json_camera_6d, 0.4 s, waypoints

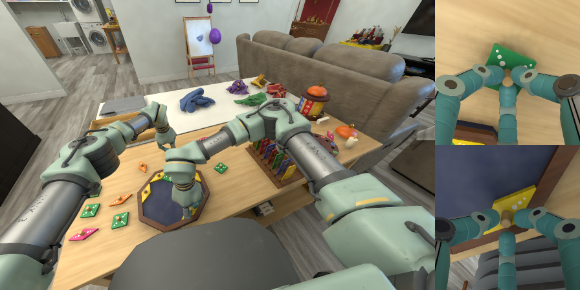R -97 226 544, -1 76 65, 86 34 -38, 17, tips 0 -17 146, 14 8 147, -14 8 146. L -237 22 772, 0 62 79, 26 -76 60, 7, tips 0 12 146, 11 -6 146, -9 -5 146. Base. Head -12 43. Camera 583, 0 -73 -68
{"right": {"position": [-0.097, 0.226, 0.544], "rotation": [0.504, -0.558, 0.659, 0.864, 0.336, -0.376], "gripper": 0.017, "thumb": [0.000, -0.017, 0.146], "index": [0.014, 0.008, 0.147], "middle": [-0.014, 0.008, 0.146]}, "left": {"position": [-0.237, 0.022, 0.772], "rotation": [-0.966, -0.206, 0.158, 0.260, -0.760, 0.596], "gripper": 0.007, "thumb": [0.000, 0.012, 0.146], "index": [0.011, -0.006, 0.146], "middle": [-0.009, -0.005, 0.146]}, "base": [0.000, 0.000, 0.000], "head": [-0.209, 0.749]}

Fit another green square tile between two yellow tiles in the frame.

{"right": {"position": [-0.072, 0.166, 0.553], "rotation": [0.503, -0.565, 0.654, 0.864, 0.339, -0.372], "gripper": 0.020, "thumb": [0.000, -0.018, 0.146], "index": [0.016, 0.009, 0.147], "middle": [-0.015, 0.009, 0.146]}, "left": {"position": [-0.241, 0.020, 0.708], "rotation": [-0.968, -0.199, 0.153, 0.251, -0.758, 0.603], "gripper": 0.000, "thumb": [0.000, 0.007, 0.143], "index": [0.003, -0.001, 0.142], "middle": [-0.002, -0.001, 0.142]}, "base": [0.000, 0.000, 0.000], "head": [-0.208, 0.749]}
